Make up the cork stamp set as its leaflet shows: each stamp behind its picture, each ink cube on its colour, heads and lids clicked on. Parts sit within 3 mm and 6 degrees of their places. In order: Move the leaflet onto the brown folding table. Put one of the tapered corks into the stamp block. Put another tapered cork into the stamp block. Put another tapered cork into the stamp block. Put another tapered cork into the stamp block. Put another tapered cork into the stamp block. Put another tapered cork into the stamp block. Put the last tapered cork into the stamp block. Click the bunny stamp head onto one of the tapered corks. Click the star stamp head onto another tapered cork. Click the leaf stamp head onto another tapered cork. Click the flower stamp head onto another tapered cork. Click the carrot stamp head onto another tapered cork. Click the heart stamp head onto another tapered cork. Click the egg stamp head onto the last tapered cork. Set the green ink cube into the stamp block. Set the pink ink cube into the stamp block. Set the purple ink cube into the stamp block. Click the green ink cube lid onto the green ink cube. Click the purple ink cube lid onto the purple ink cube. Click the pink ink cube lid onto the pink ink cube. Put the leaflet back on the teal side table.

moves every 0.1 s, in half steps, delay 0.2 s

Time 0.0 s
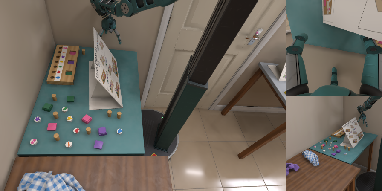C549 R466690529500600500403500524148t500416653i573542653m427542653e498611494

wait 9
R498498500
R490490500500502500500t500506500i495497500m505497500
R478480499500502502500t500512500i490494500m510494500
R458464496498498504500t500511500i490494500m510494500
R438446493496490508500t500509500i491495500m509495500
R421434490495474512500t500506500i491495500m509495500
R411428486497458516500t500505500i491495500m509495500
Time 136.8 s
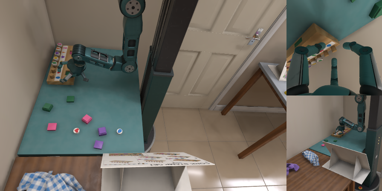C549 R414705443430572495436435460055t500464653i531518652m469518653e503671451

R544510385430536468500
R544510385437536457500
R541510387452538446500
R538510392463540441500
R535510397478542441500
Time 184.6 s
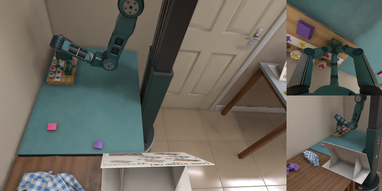C549 R413707465500600500511500401008t500486649i510506648m490506648e478669450

Rt500498501i502501501m498501501
R500504500t500504498i493496496m507496497
R502508500t500493504i508504505m493504505
R502512499
R500512498
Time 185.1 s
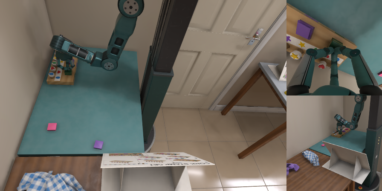C549 R413708465500600500511500401000t500490649i506504648m493504648e478669450

R500512498t500496502
R502516499t500495502i505503502m495503502
R502520499t500495503i506503503m494503503
Rt500494503i507504503m494504503
R502518499i507504504m493504504
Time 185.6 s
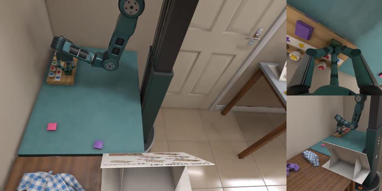C549 R413708465499600500511501401008t500487651i510506650m490506650e478669450

R502516499t500493504i508505504
R500512498t500492504i509505504m492505504
R500506498t500491504i509505504m491505504
R500498500t500491504i509505504m491505504
R500490500
R500492500t500495502
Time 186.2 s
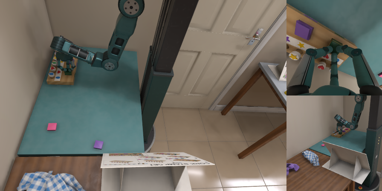C549 R413708465500600500511500401015t500484653i514508652m486508652e478669450

Rt500503499i498499500m501499500
Rt500505498i495497498m505497498
hold
R500498498500498500500t500500498i498499498m502499498
R504494491500494500500t500493499i505503499m495503499
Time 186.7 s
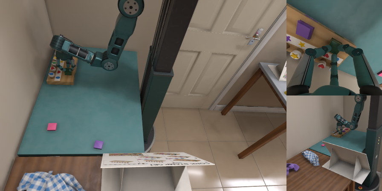C549 R413707465500600500511500401021t500482654i516509654m484509654e478669450

R512490476500486500500t500488500i510506500m489506500
R524490455500472500500t500484500i514508500m486508500
R536494433500460500500t500483500i516509500m484509500
R547498413500448500500t500486500i513508500m487508500
R554500400498440500500
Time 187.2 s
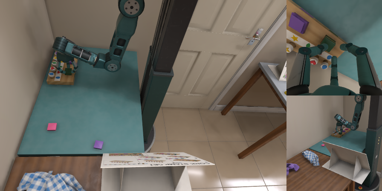C549 R417705458500600500527500404044t500469653i526515653m474515653e482669449

R555500397498438500500
R555502397498438500500
R556502395498436500500
R556504395499436498500
R556506395499438498500
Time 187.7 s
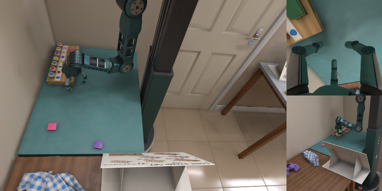C549 R432705431500600501574501433068t500458653i536521653m463521653e497671450

R556508393496438499500
R556510393496436499500
R556512393499436498500
R556514393499438498500
R556518393499438498500
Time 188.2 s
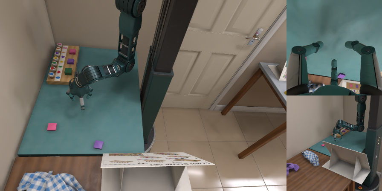C549 R448707402499600501599501487068t500457653i536521653m463521653e499671452

R556520393497436497500
R556520393497436497500
R556518393498436500500
R554518394498438500500
R549518405497446497500
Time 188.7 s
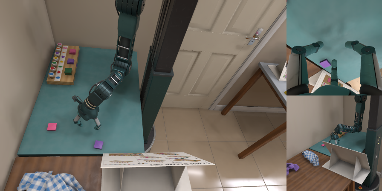C549 R464711373500600501589500546068t500457653i536521653m463521653e496671444

R541520422497454497500
R527520445498468500500
R515516467498480500500
R508510484
hold
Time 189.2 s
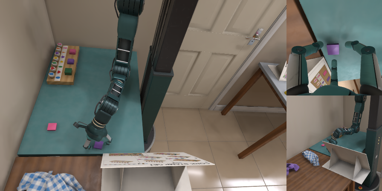C549 R475717353499600501562500578068t500457653i536521653m463521653e495669431

hold
hold
R500510500t500503500i497499500m503498500
R501522502500498500500t500509500i493496500m508496500
R501522502t500513500i489494500m511494500
R501516502t500513500i489494500m511494500
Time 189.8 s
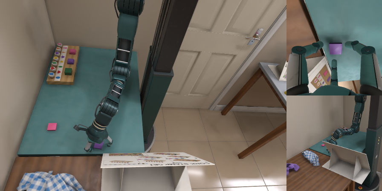C549 R476718352500600500561500579068t500458653i536521653m463521653e495669431

R500510500t500503499i496498499m504498499
R500506500t500508497i490494496m510494496
Rt500514494i482489492m517490492
R500502502t500518493i478487490m520488491
R495494513500508500500
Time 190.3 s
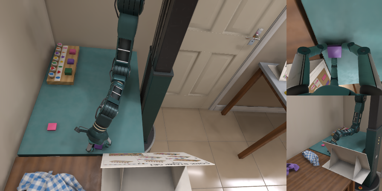C549 R476722352500600500560500580044t500470652i527516652m475515652e495669431

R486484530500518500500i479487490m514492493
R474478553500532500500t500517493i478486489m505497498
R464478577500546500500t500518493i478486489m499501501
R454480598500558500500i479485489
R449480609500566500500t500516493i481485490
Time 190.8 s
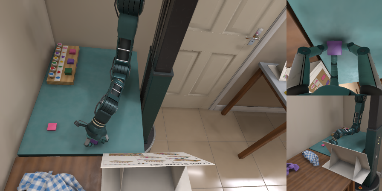C549 R474720356500600500567500574032t500471652i526515652m488507647e495670436

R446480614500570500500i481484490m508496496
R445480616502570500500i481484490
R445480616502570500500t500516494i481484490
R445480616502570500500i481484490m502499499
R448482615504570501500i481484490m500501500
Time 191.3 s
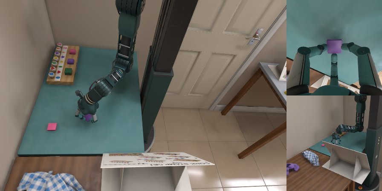C549 R459714388500600499598500518030t500472651i526515652m491505646e498671452

R448484615504570501500i481484490
R445486616502570500500i481484489
R446488614502570500500i481484489
R446490612504568499500i481484489
R446488612504568501500i481484490
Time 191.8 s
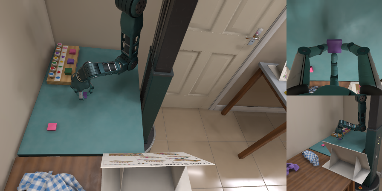C549 R444709419500600499588499453029t500472652i526515652m491505645e504670457

R446488614502568500500i482484490
R445490616502570500500i482484490
R444490616504570499500t501516493i482483490
R444490616504570499500t501516493i482483490m499500501
R443494618504570501500i482483490
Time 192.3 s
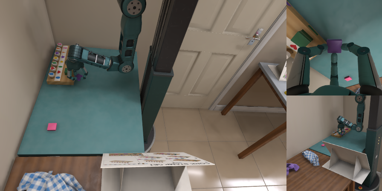C549 R431706447500600498548498412029t500471652i526515651m491505645e497671450

R446500614502568500500i482483490
R450506605502562500500t501516494i482483490
R456508590502554499500i482483490
R469510564502538499500i482483490
R482510539502524500500i482483490
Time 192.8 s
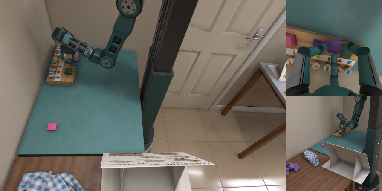C549 R415706481500600499479499402029t500471652i526515651m491505645e473667454

R491506518t501517493i482483490
R497502505502502500500t501517493i482483490
R500500500t501517493i482483490
Rt501516494i482483490m499500501
R498500500t501516494i482483490
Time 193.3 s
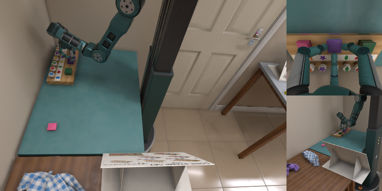C549 R410708490501600499459500409029t500471652i526515651m491505645e465664459

R494500499t501517493i482483490
R490500498t501517493i482482490m499500500
R490502498t501517494i482482490
R490502498t501516494i483482490
R490502498t501516493i483482490
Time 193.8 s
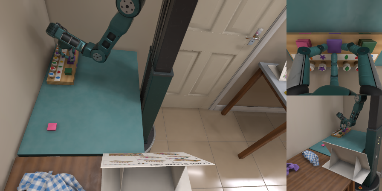C549 R409708490501600500459500409030t500471652i526515651m490506646e464664458

R494502499t501517493i483482490
R496504499t501517493i482482490
R498506500t501516493i483482490
R500506500t501516493i483482490
R500506500t501516493i483482490
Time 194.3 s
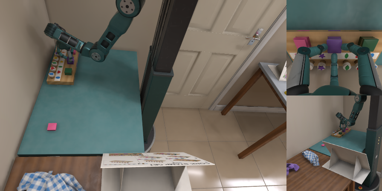C549 R407709490501600500459500409030t500471652i526515651m490506646e463663459

R500508500t501516494i483482490
R500510500t501516494i483482490
R500510500t501516494i483482490
R502512500t501516494i483482490
R502516500i483482490
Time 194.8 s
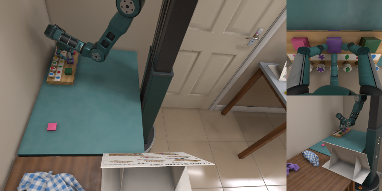C549 R407711490500600500459500409030t500471652i526515651m490506646e463663458

R502518500t501516494i483482491
R500518500t501516494i483482491
R502516500t501516494i483482491
R502516500t501516494i483482491
Rt501516494i483482491m501499500
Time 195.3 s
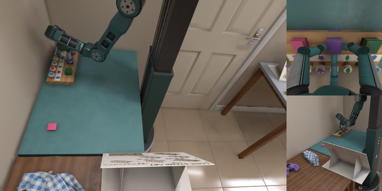C549 R407712490500600500459500409031t500471651i525515651m489506646e463663458

Rt501516494i483482491
Rt501516494i483482491m501499499
R502518500t501516494i484482491m501499499
R502520500t501516494i484482492m501499499
R500520500t501516494i484482491m501499499
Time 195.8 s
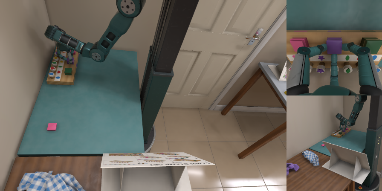C549 R407712490501600500459500409031t500471651i525515651m489506646e463663458

Rt501516494i484482492
Rt501516494i483483492m504497498
R502510499t501516494i483483492
Rt501516494i484482492m501500500
Rt501516494i484482492
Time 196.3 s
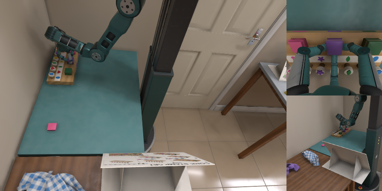C549 R407713490501600500459500409030t500472651i526515651m490506645e463663458

R502510499t500509497i490491496
R502506499t500501500i499499500
R504502499t500499500i501500500m499500500
R506498500t500499500i501501500m499501500
R510492501t500498500i501501500m498501500
R512486501t500498500i502501500m498501500
R512478495500498500500t500491500i507504500m486508503
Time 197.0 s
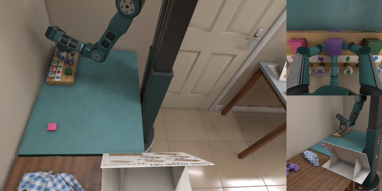C549 R407713490501600500459500409034t500469652i527516651m489506646e463663458

R506468483500492500500t500488500i511506501m479512505
R501468465500482502500t500491500i508505501m480512505
R499476438500468500500t500497500i504502501m487508503
R502488412500456500500m493504502
R503496393500446500500
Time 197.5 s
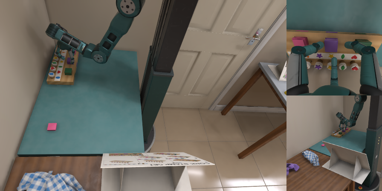C549 R409706486500600500466500406063t500458652i537521652m471517651e466665457

R503502383500440500500
R504502379498438500500m499501500
R504504379498438500500
R502510381498438500500
R504514381498438500500
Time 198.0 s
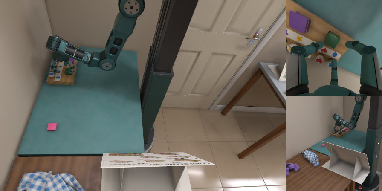C549 R410705457500600501516501401068t500458652i537522652m464521652e475668447

R504514379498438500500
R503516377498438500500
R502516379498438500500
R502516379496438499500
R502516379496438501500
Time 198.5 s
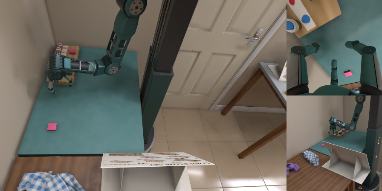C549 R412708424500600501569501428069t500458652i537522652m463521652e480668441

R502518379498438501500
R502518379498440500500
R501518385498442500500
R501518399498448500500
R501518422496460499500
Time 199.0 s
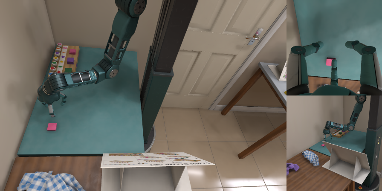C549 R413713391500600501598500478069t500458652i537522652m463521652e477666431

R499518448496474499500
R499514471498486501500
R499508489
R499502498
R500500500498500500500
